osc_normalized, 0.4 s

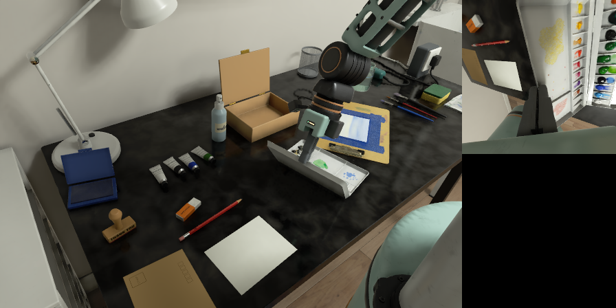R 353 233 86, -34 22 -91, 76 -51 -41, 1. Camera -197 319 544, 77 10 -63, 16 -99 4

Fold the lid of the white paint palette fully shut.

[0.141, -0.093, 0.101, 0.259, 0.396, -0.004, 1.00]
